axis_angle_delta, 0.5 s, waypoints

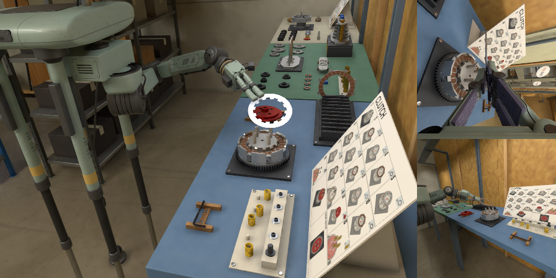R 651 91 184, 70 -62 -35, 8 -43 90, 2. Base. Camera 834 -919 605, -29 82 -49, 95 29 -8

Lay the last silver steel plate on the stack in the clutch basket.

position: -1.6 -4.4 -4.2; rotation: -1.00 0.06 0.02 19.3; gripper: 0.0
base: 0.0 0.0 0.0
